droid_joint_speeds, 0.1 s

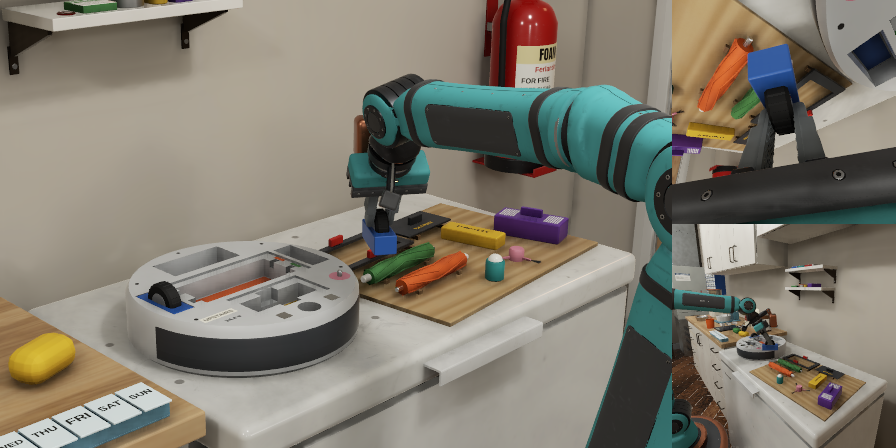R joints 16 -19 118 -13 53 25, 534 -177 141, 42 -31 -85, 59 81 -1, 19. Camera -509 1039 684, 64 -69 -33, -73 -68 1

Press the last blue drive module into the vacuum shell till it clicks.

[-0.11, 0.17, -0.14, 0.63, -0.12, -1.25, 1.00]
